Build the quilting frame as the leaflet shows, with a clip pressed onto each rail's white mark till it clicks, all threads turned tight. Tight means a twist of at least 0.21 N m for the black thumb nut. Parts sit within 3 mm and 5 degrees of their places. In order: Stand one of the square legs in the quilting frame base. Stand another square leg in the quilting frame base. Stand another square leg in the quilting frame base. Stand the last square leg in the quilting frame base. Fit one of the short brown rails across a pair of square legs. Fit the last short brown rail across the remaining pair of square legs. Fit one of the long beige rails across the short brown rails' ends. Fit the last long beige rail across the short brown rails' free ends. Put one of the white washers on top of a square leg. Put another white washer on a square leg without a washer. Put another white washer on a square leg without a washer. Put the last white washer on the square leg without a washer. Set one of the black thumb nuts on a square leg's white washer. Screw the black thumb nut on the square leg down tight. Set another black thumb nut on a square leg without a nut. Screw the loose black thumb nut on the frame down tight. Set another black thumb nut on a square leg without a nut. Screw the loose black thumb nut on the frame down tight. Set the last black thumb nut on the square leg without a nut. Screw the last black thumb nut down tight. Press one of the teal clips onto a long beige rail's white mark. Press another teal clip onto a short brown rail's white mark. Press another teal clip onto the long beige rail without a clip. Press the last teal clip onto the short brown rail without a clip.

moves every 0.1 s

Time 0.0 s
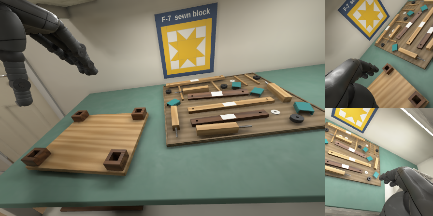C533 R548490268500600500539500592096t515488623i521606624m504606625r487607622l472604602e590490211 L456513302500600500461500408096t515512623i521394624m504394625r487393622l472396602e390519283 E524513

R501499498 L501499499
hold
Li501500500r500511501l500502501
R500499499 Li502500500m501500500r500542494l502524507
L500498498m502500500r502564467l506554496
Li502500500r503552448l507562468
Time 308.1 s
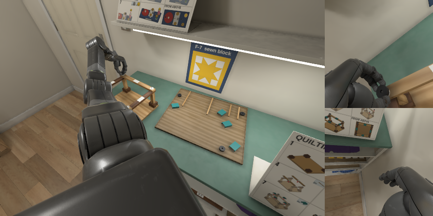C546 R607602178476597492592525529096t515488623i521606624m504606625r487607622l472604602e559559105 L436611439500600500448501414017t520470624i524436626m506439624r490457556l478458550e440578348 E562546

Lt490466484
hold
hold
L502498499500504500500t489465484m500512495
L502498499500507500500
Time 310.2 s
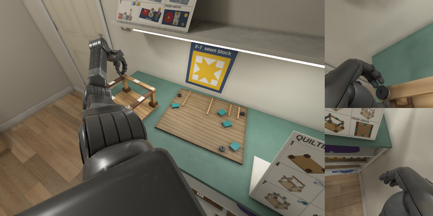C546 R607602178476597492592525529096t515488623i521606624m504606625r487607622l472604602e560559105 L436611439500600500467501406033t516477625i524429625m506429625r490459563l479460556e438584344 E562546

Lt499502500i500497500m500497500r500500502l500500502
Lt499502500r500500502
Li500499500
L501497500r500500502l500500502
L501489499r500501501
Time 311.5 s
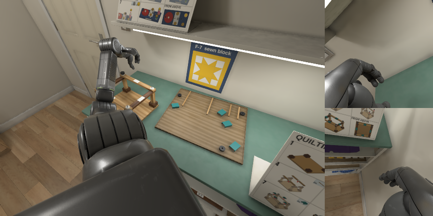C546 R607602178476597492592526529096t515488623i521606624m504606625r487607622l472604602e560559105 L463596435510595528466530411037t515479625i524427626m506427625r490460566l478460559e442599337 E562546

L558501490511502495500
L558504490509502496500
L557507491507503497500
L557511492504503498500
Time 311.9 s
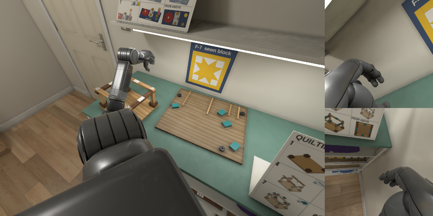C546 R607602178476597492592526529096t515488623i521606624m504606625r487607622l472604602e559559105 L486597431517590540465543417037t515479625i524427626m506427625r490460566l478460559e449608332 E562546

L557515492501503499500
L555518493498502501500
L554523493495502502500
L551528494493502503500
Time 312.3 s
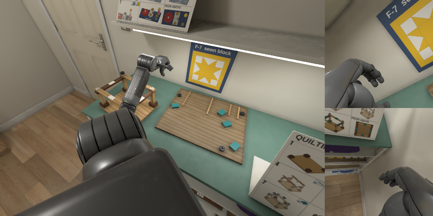C546 R607602178476597492592525529096t515488623i521606624m504606625r487607622l472604602e559559105 L508605428517591538462541417037t515479625i524427626m506427625r490460566l478460559e458612333 E562546

L547532495491503504500
L543538496490503505500
L537542497489502505500
L529547498488502505500
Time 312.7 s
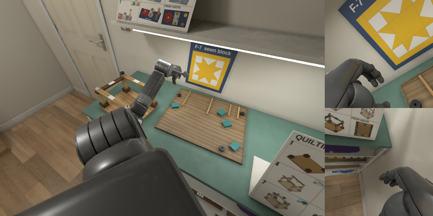C546 R606602178476597492592525529096t515488623i521606624m504606625r487607622l472604602e559559105 L525620425512596524457527414037t515479625i524427626m506427625r490460566l478460559e467612336 E562546

L521547499488501506500
L513541500489501505500
L507531500492501504500
L502516501496501502500
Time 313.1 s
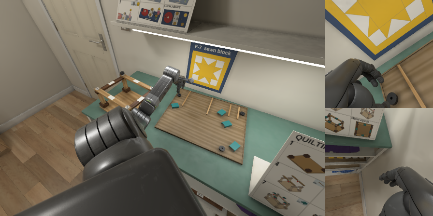C546 R606602178476597492592526529096t515488623i521606624m504606625r487607622l472604602e559559105 L531637425505599509454511412037t515479625i524427626m506427625r490460566l478460559e473611337 E562546

L500506500
hold
hold
hold
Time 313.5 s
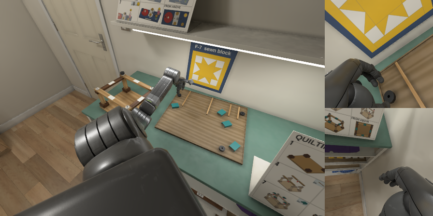C546 R606602178476597492592526529096t515488623i521606624m504606625r487607622l472604602e559559105 L531639425504600508454509412037t515479625i524427626m506427625r490460566l478460559e474611338 E562546

hold
hold
L500500501
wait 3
L500506500
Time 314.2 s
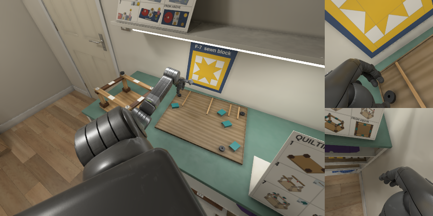C546 R606602178476597492592526529096t515488623i521606624m504606625r487607622l472604602e559559105 L531639425505600508454509412037t515479625i524427626m506427625r490460566l478460559e474611338 E562546

L500512500499500501500
L501517500
L501515501
L501513500
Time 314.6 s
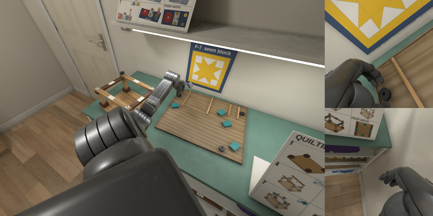C546 R606602178476597492592526529096t515488623i521606624m504606625r487607622l472604602e559559105 L531645425504600507454508412037t515479625i524427626m506427625r490460566l478460559e474612337 E562546

L500510500
hold
hold
hold
Lt500495500i500506500m500505500
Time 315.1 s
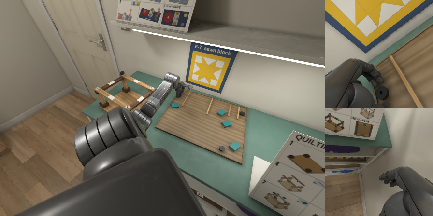C546 R606602178476597493592526529096t515488623i521606624m504606625r487607622l472604602e559559105 L531647425504600507454508412037t515479625i524427626m506427625r490460566l478460559e475612336 E562546

hold
Lt500494500i500506500m500505500
Lt500495500i500506500m500505500
Lt500495500i500506500m500505500
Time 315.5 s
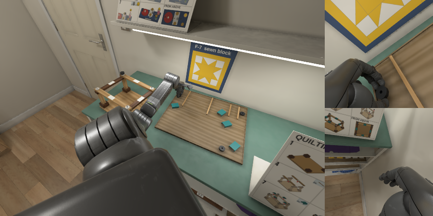C546 R606602178476597492592526529096t515488623i521606624m504606625r487607622l472604602e559559105 L531647425504600507454508412024t515473625i524435626m506433625r490460566l478460559e475612336 E562546

Lt500495500i500506500m500505500
Lt500500499i500501500m500505500
Lt500496499i499504499m500501499
Lt501490497i499506498m500503498r500499499l501500499
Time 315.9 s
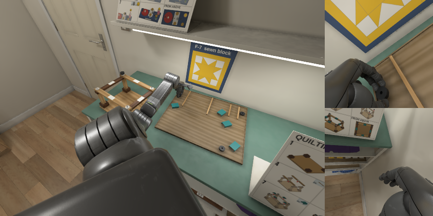C546 R606602178476597492592526529096t515488623i521606624m504606625r487607622l472604602e559559105 L531647425504600507454508412022t515474625i524436626m506437626r490460566l478460559e475612336 E562546

Lt501484496i499508497m500504497r500500497l501500497
L501496500t501487497i499506498m500504499
L501488500i499506498r500500497
L500478500501499499500m500504499r500500497l500500498
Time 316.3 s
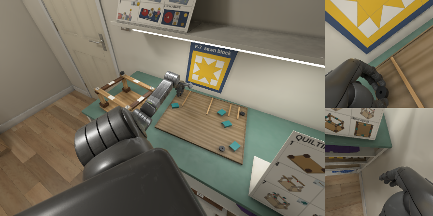C546 R606602178476597492592526529096t515488623i521606624m504606625r487607622l472604602e559559105 L531644425504600508454508412020t514472624i524437626m506436625r490460562l479460556e474612337 E562546

L498470499503498499500t502489497i499507498l500500498
L491462497505496498500r500500497l501499498
L482455495506494498500r500500497l501499498
L471453493506492497500t502488497m500505498l500499498
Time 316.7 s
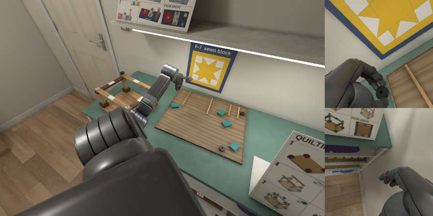C546 R606602178476597492592526529096t515488623i521606624m504606625r487607622l472604602e559559105 L526628424506599515460516410020t515472624i524437626m506436625r491460559l479459553e470612336 E562546

L463457491506491497500t502487497i498508498r500499498l500500498
L456463490506490498500t502485496i498509498m500506498l500500498
L452469490506490498500r499499499l500499498
L448474489506489499500t501485496r499499499
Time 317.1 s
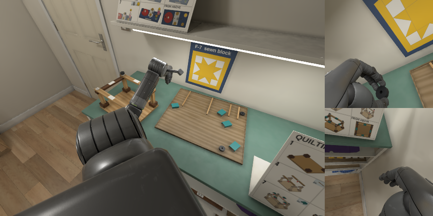C546 R607602178476597493592526529096t515488623i521606624m504606625r487607622l472604602e559559105 L508614420507597525473526407020t515472624i524437626m506437625r490459557l479459551e460613332 E562546

L447478488505488499500
L446481489504488500500
L446485489503488500500r500499499
L445487489502487500500
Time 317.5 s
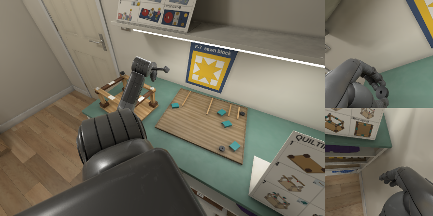C546 R607602178476597493592526529096t515488623i521606624m504606625r487607622l472604602e559559105 L488607417504595531487532406020t515472624i524437626m506436625r490458557l478458551e452616325 E562546

L443489489500487500500
L443490489499487501500
L443493489497487501500
L443494489496487501500
